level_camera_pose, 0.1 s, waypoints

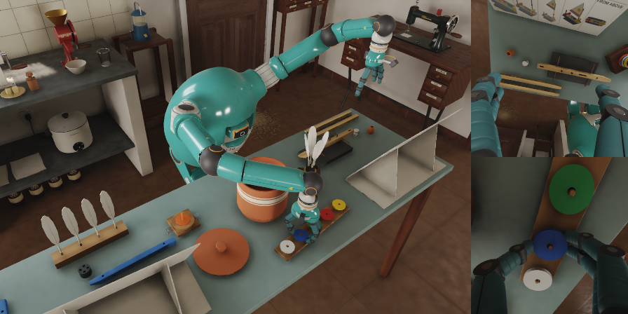R 225 977 767, -1 100 0, 89 1 -45, 42, tips 0 -30 146, 12 28 147, -12 30 147. L 520 689 1262, 0 100 1, -71 0 -71, 126, tips 0 75 145, 12 -74 147, -12 -74 147. Base. Camera 1007, 0 64 77, 100 0 0
R556744442499600500589501455042t500500500i500500500m500500500 L630672566500600501429500429126t500500500i500500500m500500500 B500500500

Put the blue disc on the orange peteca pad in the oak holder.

R556744442499600500589501455026t500511497i500492498m500491498 L630672566500600500429500429126
